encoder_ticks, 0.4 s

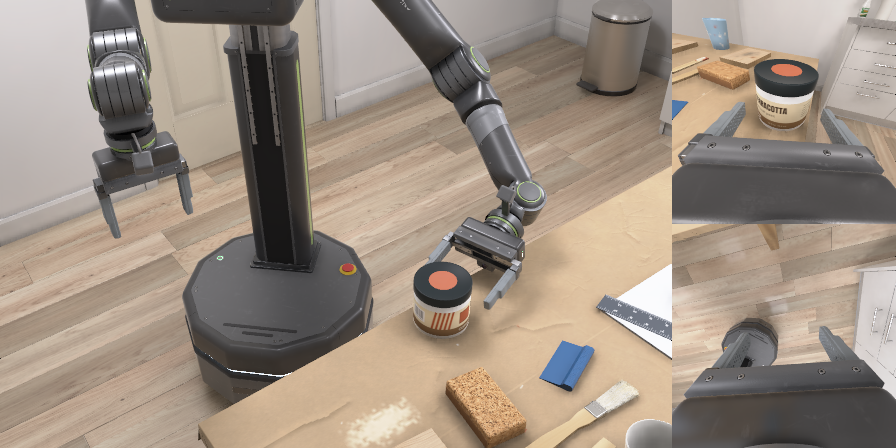R joints 67 -15 46 2 -109 169, 638 39 217, 0 0 -100, 62 -78 0, 100. L joints 5 42 51 137 -54 70, 536 494 42, 84 -49 -23, -50 -87 0, 110. Torso joints 731. Camera 1444 498 860, -78 -17 -61, -18 98 -5
2808,1878,2577,2069,805,3967,100,2109,2521,2626,3602,1436,2848,110,731

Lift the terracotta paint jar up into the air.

2806,1877,2579,2068,804,3968,100,2177,2484,2573,3545,1446,2857,110,731
